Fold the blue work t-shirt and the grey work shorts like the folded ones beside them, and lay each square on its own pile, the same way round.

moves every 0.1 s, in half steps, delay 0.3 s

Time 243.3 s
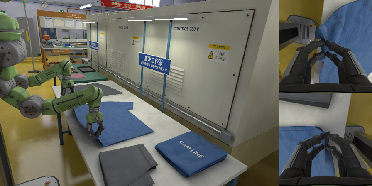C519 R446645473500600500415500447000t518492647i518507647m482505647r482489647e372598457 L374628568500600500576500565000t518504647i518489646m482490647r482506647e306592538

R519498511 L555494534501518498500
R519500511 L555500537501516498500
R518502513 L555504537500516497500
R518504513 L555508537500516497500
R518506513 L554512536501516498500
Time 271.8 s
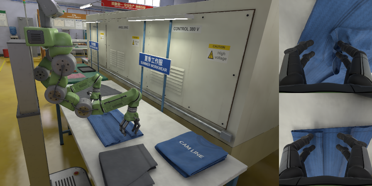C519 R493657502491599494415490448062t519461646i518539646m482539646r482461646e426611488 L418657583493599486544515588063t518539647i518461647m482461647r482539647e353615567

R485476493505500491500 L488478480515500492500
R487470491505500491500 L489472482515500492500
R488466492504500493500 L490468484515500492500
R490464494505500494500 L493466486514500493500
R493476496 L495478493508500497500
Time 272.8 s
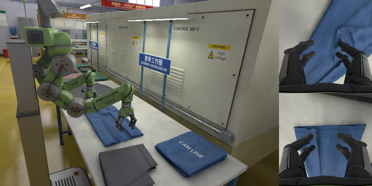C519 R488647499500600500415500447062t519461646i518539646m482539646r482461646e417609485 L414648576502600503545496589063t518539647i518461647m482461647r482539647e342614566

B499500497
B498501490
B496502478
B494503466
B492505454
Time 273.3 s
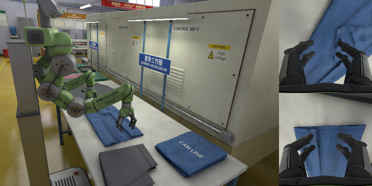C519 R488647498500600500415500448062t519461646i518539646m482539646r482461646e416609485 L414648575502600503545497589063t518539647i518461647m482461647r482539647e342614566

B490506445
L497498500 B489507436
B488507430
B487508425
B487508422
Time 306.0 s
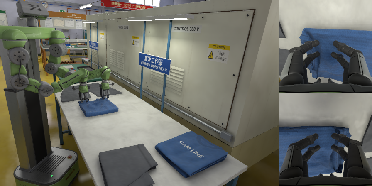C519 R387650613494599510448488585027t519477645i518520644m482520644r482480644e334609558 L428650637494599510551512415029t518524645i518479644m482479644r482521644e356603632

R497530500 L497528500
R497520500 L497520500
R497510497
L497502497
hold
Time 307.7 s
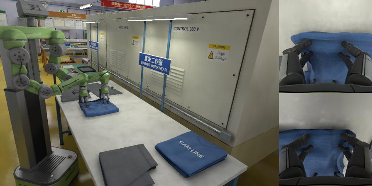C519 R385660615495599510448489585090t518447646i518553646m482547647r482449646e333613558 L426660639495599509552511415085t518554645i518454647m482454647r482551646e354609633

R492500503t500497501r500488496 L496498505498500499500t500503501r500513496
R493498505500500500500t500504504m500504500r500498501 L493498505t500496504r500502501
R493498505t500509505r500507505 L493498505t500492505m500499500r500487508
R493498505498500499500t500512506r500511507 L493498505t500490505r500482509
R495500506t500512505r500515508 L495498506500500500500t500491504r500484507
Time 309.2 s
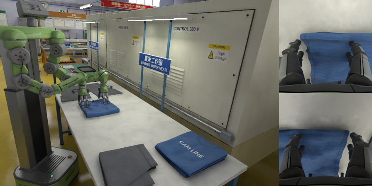C519 R383660619497600506448493585126t518428648i518574647m482574647r482428646e332613561 L424660643497600506552507415126t518572648i518426647m482426647r482572646e350609634

R493502505500500500500t500501500 L496500505
R495500506 L496500505500500500500r500499501
R495500506 L495500506498500499500t500500499
R493502505r500502501 L493500505
R493502505t500501500 L493500505
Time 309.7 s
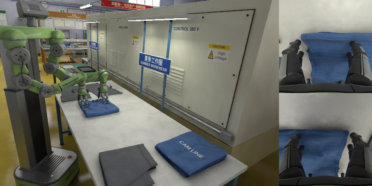C519 R382660620497600504448495585126t518426647i518574647m482574647r482426646e332613562 L423660645497600505552506415126t518574647i518426647m482426647r482574647e349609634

R493500505500500500500 L493500505
R493502505 L495500503500500500500
R495502503 L496500502
R496500502r500502501 L496498502t500499501
Rt500501501
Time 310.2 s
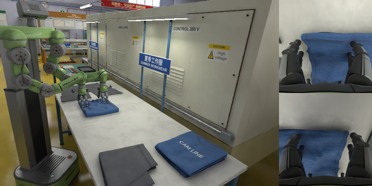C519 R381660622498600504448496585126t518426646i518574647m482574647r482426647e332612563 L422660647498600504552505415126t518574646i518426647m482426647r482574647e348610635

hold
Rr500502501
hold
R498494499t500504500i500496500m500496500r500505500 L498494499t500496501i500504500m500504500r500495500
R498476499t500510500i500490500m500490500r500510500 L498474499t500490500i500510500m500509500r500490500
R498460499t500511500i500488500m500489500r500511500 L498458499t500488500i500511500m500511500r500489500
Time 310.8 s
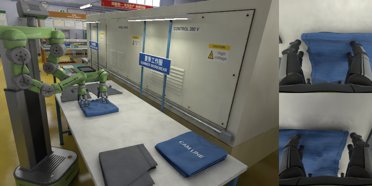C519 R380660623498600503448496585126t518426647i518574647m482574647r482426647e332612563 L421660647498600504552504415126t518574647i518426647m482426647r482574647e347610635

R500452497t500510499i500489499m500490499r500511499 L500452497t500490499i500510499m500510499r500490499
R498456496t500507499i500489499m500490499r500511499 L498456496t500493499i500510499m500510499r500490499
R500464494t500506500i500489500m500489500r500511500 L500464494t500494500i500511500m500511500r500490500
R502474491t500506500i500488500m500488500r500512500 L504472493t500495500i500512500m500512500r500488500
R507482485503500503500t500506500i500487500m500488500r500513500 L509482487503500503500t500494500i500512500m500512500r500488500
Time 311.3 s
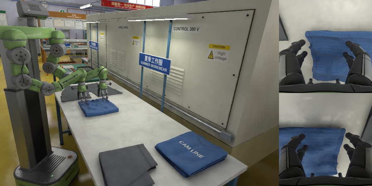C519 R381653622498600504448495585106t518439647i518560647m482561647r482440647e333610564 L422652647498600504552505415106t518561647i518439647m482439647r482561647e348606635

R512486476506500502500t500507500i500488500m500488500r500512500 L515486476506500502500t500493500i500512500m500512500r500489500
R520488464506500502500t500508500i500488500m500488500r500512500 L523488464506500502500t500492500i500512500m500512500r500488500
R526490454505500504500t500509500i500488500m500488500r500512500 L529488454506500502500t500492500i500512500m500512500r500488500
R533490444505500504500t500509500i500488500m500488500r500512500 L536490446505500504500t500491500i500512500m500512500r500488500
R536492439505500504500t500509500i500495500m500494500r500505500 L541492440505500504500t500491500i500506500m500506500r500490500
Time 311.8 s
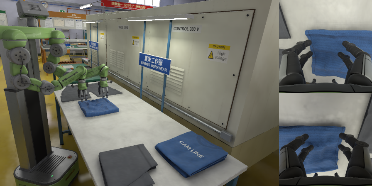C519 R383647619496600507448492585079t518448647i518543646m482544647r482457646e333607562 L424647643496600507552508415080t518551647i518456647m482456647r482544647e351603634

R539494436506500502500t500510500i500495500m500495500r500505500 L543494437506500502500t500491500i500505500m500505500r500495500
R539494436506500502500t500512500m500496500 L543494437506500502500t500488500i500504500m500504500r500496500
R534496439505500504500t500502499i500496499m500495499r500505499 L539494442506500502500t500498500i500504499m500504499r500496499
R533498444505500504500t500512497i500479494m500479494r500521494 L536496446504500501500t500488498i500520495m500520495r500480495
R529500448t500503500i500499500m500499500r500501500 L533498452t500497500i500501500m500501500r500499500
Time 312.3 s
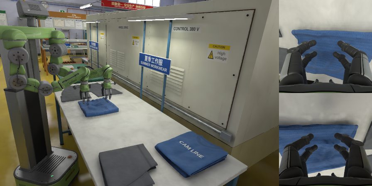C519 R392645603493599512449486585053t518463647i518531647m482532647r482469647e335607555 L435645628493599512551514415054t518538647i518468647m482468647r482531647e363599630

R528500452t500507500i500494499m500493499r500506499 L531500455500500500500t500494499i500506499m500506499r500495499
R525502456t500499502i500510503m500510503r500490503 L529500457t500500501i500491502m500491502r500510502
R525506456 L529504457
R525506456 L529506457
R525508456 L528508458
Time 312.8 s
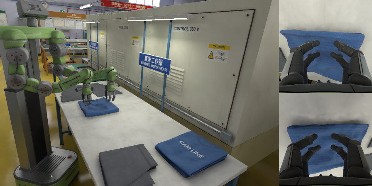C519 R400645590491598515449482584035t518472646i518522645m482522645r482478645e338605550 L444645615490598515551518416036t518529646i518477645m482477645r482523645e375596623

R526510457m500501500 L528508458
R525512458 L528510458
R524514457 L527512460
R522516459 L525514461
R524516460 L525516461
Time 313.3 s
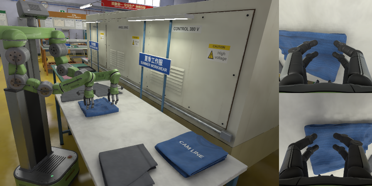C519 R408647578491598515449482584042t518471647i518529647m482529647r482472647e341605547 L452647604490598515551518416042t518529647i518471646m482471646r482529646e384594618

R520514464 L521514466
R510508479 L511506481
hold
hold
hold
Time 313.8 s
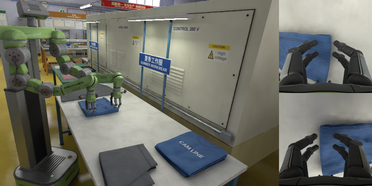C519 R414652568491598515449482584042t518471647i518529647m482529647r482472647e345605544 L459651594490598515551518416042t518529647i518471646m482471646r482529646e392592611

L497498500
hold
L500500500
L500500500
hold
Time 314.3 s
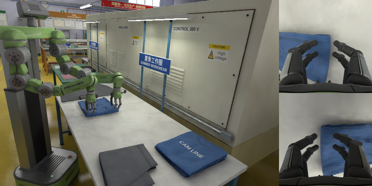C519 R414652568491599515449483584042t518471647i518529647m482529647r482472647e345606544 L459651594491599515551517416042t518529647i518471646m482471646r482529646e392592611

hold
R497514500 L497514500
R497532500498500499500 L497530500498500499500
R498536499e497512500 L497536500
R500530500498500499500e497506500 L499532502
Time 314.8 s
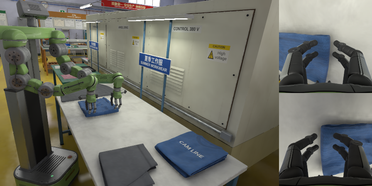C519 R414652568491599515449483584042t518471647i518529647m482529647r482472647e345606544 L460652594491599515551517416042t518529647i518471646m482471646r482529646e392592611

R497526500 L497524500e502504501
R497522500498500499500 L497520500
R497516500 L498514499498500499500
R497512500 L497512500
hold
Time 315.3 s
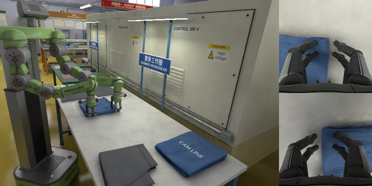C519 R414660568491599513449484584042t518471647i518529647m482529647r482472647e344608544 L459660594491599514551517416042t518529647i518471646m482471646r482529646e392595611

hold
hold
R496504502502500501500t500503500i500497500m500497500r500503500 L496502505504500501500t500497500i500502500m500502500r500498500
R495504506506500502500t500505500i500495500m500495500r500505500 L493502508506500502500t500495500i500504500m500504500r500495500
R493504508509500505500 L493502508506500505500t500495500
R492504506509500505500t500505500i500495500m500495500r500505500 L493502508506500505500t500495500i500504500m500504500r500495500
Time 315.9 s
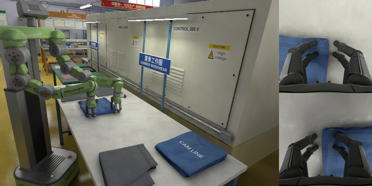C519 R414662568492599513449484584042t518471647i518529647m482529647r482472647e344609544 L459662594492599514551516416042t518529647i518471646m482471646r482529646e392596611

R493504505507500504500t500505500i500495500m500495500r500505500 L495502506507500504500t500495500i500504500m500504500r500496500
R492504506506500505500t500505500i500496500r500505500 L493502505507500504500t500495500i500504500m500504500r500496500
R492504506508500507500t500504500i500496500m500496500r500505500 L492500506508500507500t500496500i500504500m500504500r500496500
R493504505509500505500t500504500i500496500m500496500r500505500 L493500508506500505500t500496500i500504500r500496500
R493502505t500504500i500496500m500496500r500505500 L493500508t500496500m500504500r500496500
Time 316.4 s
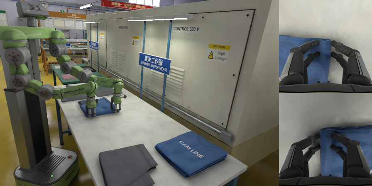C519 R413662569489597519449478583027t518479646i518522646m482521646r482478647e344609543 L459662595488597520551523417028t518521646i518477646m482477646r482523646e394594610

R493502505t500504500i500496500m500495500r500505500 L493498508t500496500i500504500r500496500
R495502506t500504500i500496500m500495500r500505500 Lt500496500m500503500r500496500
Rt500504500i500496500m500495500r500505500 Lt500495500i500504500m500504500r500495500
R496500502t500504500i500496500m500495500r500505500 Lt500495500i500504501m500504501r500495500
Rt500505500i500496500m500495500r500506500 Lt500495500r500495500
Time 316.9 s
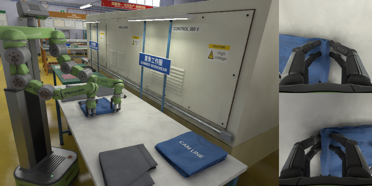C519 R412662571486596524450473582017t518485646i518517646m482517647r482484647e345609543 L457662597486596523550527418018t518515647i518481646m482481646r482518647e394592610

Rt500505500i500495500m500494500r500507499 Lt500494500i500505500m500505500r500494500
Rt500506500i500494500m500493500r500508499 Lt500494499i500507499m500506499r500493499
Rt500507500m500492499r500508499 Lt500493499i500508499m500507499r500493499
R497504500t500507497i500491497m500490496r500510496 Lt500497499i500503499m500507499r500492499
Rt500518491i500475488m500474487r500526487 Lt500496498i500505498m500504498r500495498
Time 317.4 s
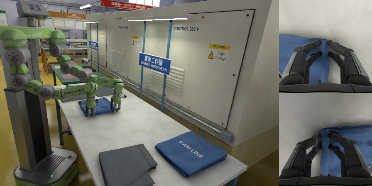C519 R412662571486596524450473582012t518488648i518516647m482514648r482487648e345609543 L458662597486596523550527418013t518511648i518482648m482483647r482515648e394592610

Rt500527484i500461477m500461476r500539475 Lt500485493i500520492m500519492r500481491
Rt500529483i500458474m500458473r500541473 Lt500476487i500534483m500532483r500468481
Ri500459475 Lt500471482i500541475m500540475r500461474
Lm500538477r500463476
Rm500459474 Li500538477
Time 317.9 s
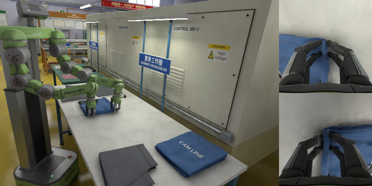C519 R412661571486596524450472582005t518494646i518514647m482512647r482492647e345609543 L457662597486596523550527418008t518508647i518484647m482485647r482511647e395592610

Li500538477r500465477
R497504497 L497500500
R497496497e500494500 L497492500e501490498
R497484497e500480500 L498478499e501474498
R497468497e500464500 L500462500e503460500
R496452499e503454500 L497450500e501454498
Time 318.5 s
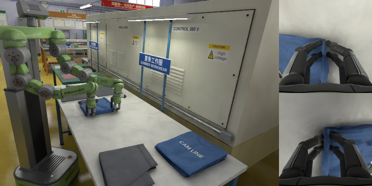C519 R412661571486596524450472582004t518494646i518514647m482512647r482492646e345609543 L457662597486596523550527418005t518507646i518486646m482487646r482509646e394592610

R497440500e504448501 L496440502t500473484e501450498
R497442500e504448501 L497442500e503448500
R497448500e504450501 L497446500e504448498
R497452500e504452501 L497450500e504450498
R498454499e504454501 L497454500e504452498
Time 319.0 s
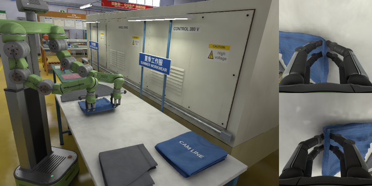C519 R412650571486596524450473582004t518494646i518514647m482512647r482492646e345600543 L457650597486596523550527418005t518507646i518486646m482487646r482509646e394583610

R498454499e504454501 L497454500e504452498
R497452500e504452501 L497452500e504452498
R497452500e504452501 L497450500e504452498
R497454500e504454501 L497454500e504452498
R497460500e504456501 L497458500e504454498
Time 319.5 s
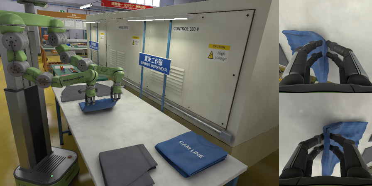C519 R412638571486596524450473582004t518494646i518514647m482512647r482492646e345587543 L457638597486596523550527418005t518507646i518486646m482487646r482509646e394570610

R497468500e503460500 L497468500e504458498
R498482499 L497480500e504472498
Le504488498
hold
hold
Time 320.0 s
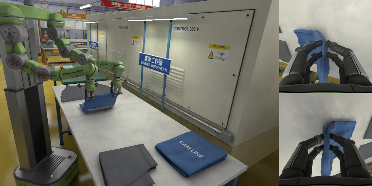C519 R412628571486596524450473582004t518494646i518514647m482512647r482492646e344575543 L457628597486596523550527418005t518507646i518486646m482487646r482509646e394558610

hold
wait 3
R495482503496502499500 L495480506497502497500
R492464506493504496500 L491464511494502495500
R491456508490504494500 L487456512491502492500
R491456508490502494500 L488458511490502494500
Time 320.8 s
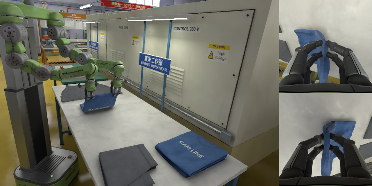C519 R412627571486596523450473582004t518494646i518514647m482512647r482492646e344574543 L457627597486596523550527418005t518507646i518486646m482487646r482509646e394557610

R492458506488500495500 L491458508490500494500
R493458505488500495500 L493458505490500494500
R495460503490500494500 L495458503490500494500
R496458502490500494500 L496458502490500494500
R494458500490500494500 L494458500490500494500
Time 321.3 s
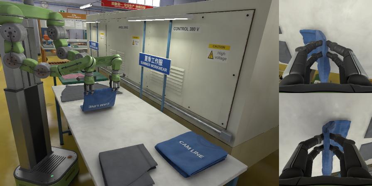C519 R410616573491599514450483585004t518494646i518514647m482512647r482492647e342571545 L456616599492599514550516415005t518507647i518486646m482488646r482509646e388559614

R493458499487500494500 L492458501490500494500
R492458501487500494500 L492456501490500494500
R494456500488500492500e495466506 L494456500490500494500e498496506
R496456499488498492500e497480503 L496456499487498494500e497494510
R497454495488498492500e503496505 L494454498487498494500t501472483e494492510
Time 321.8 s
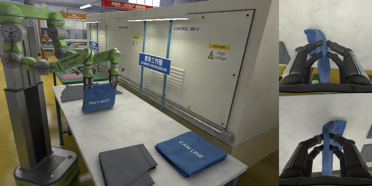C519 R410606573497600504450495586004t518494646i518513647m482512647r482492647e341566547 L455606600498600505551505414005t518508647i518487646m482488646r482509646e383559618

R499454492488496492500 L494452498488498492500
R500450487487494494500 L495450496487496491500
R500448484485494493500t500526484 L495448493487492491500
R502448483487492491500 L492448493487492491500t500472483
R503450479487492491500 L494450492487490491500m500535479
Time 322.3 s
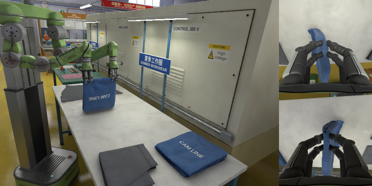C519 R410594571504600493448508585004t518494646i518513647m482511647r482492647e340561549 L454594599505600493552492415005t518508647i518487646m482488645r482510646e381557621

R505454475487490491500e499484502 L494454492488490492500e492488506
R507458474487488491500 L493456489488490492500
R507462474489488491500 L492462491489488491500
R505470473489488491500 L492470491491488492500
R506474471491488492500i500461475 L491474489491488492500r500463475
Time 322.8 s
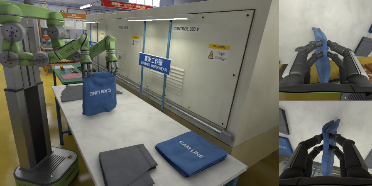C519 R411581566513598482442522579004t519494646i518513647m482511647r482492647e339553550 L453581597513598482557478421005t518508647i518488645m482489645r482510647e378555623

R508480470492488493500e498510493 L489480488492486493500
R506484468492486493500 L488484487494484495500e489510498
R506488466492484493500 L489486485494484495500
R508486462495482493500 L486486485492482493500
R510488458495480493500 L482490484494478495500i500535479
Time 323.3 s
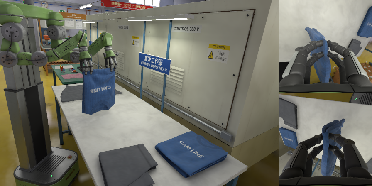C519 R414575558522595476436532570003t519493647i518512647m482511647r482491647e337552548 L452575594522595477564468431005t518508647i518488645m482490645r482510647e375557623

R511488457495478493500 L479488482495478493500
R513490454495476493500 L479488479495476493500
R515492452495474493500 L477490478497474495500
R516492451495472493500 L474492475497472495500
R519490448495472493500 L471492472497472495500
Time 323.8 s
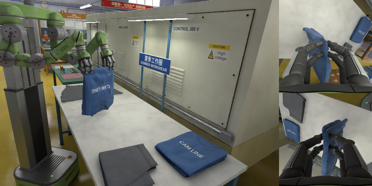C519 R417572548531592477426539555003t519493647i518512647m482511647r482491647e336556545 L448572590532592477573460445004t517508647i518488645m482490645r482510647e371561622

R520490449497470495500 L469492471497470495500
R520492449498468496500 L469492468498468496500
R521494447498468496500 L466496466498466496500
R524496447498466496500 L466496463500466497500
R527496447500464494500 L466496460500466497500
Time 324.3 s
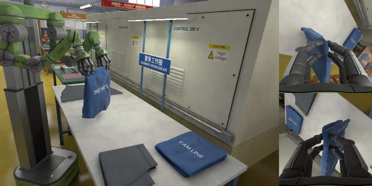C519 R423570535541590483417544533003t519493647i518512647m482511647r482491647e336560540 L442570583542589484583455467004t517508647i518488645m482490645r482510647e365565618

R525498450500466497500 L466496460498468499500
R513498469500480497500 L475498474498478499500
R503496490
hold
hold
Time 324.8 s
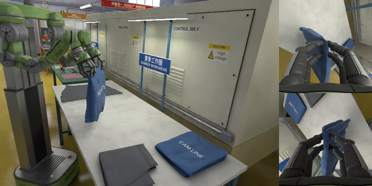C519 R430569521546589496412546507003t519493647i518512647m482511647r482492647e339560533 L434569573547588496588453493004t517508647i518489645m482490645r482510647e359565612

hold
R497498503500498500500
hold
L499500502
hold
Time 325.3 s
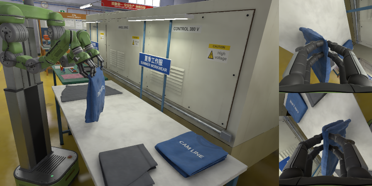C519 R430569521547588496412547506003t519493647i518512647m482511647r482492647e340560532 L433569573547588497588453494004t517508647i518489645m482490645r482510647e359565612

hold
hold
hold
hold
hold
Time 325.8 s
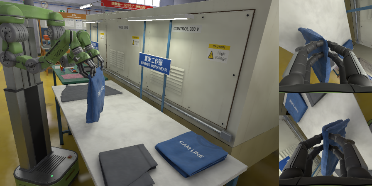C519 R430569521547588497412547506003t519493647i518512647m482511647r482492647e340560532 L434569573547588497588453494004t517508647i518489645m482490645r482510647e359565612

hold
hold
hold
hold
hold
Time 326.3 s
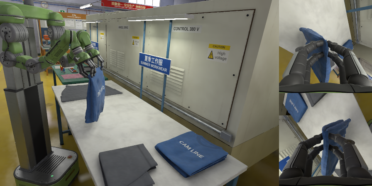C519 R430569521547588497412547506003t519493647i518512647m482511647r482492647e340560532 L434569573547588497588453494004t517508647i518489645m482490645r482510647e359565612

hold
hold
hold
hold
hold
B501497501
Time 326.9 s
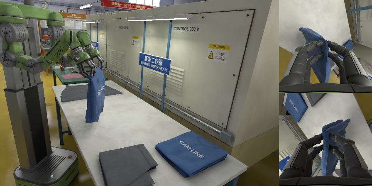C519 R430569521547588497412547506003t519493647i518512647m482511647r482492647e340560532 L434569573547588497588453494004t517508647i518489645m482490645r482510647e359565612

B504493504
L497498500 B507488507
B510483509
B513478510
B516474513
B518470516
B521466518
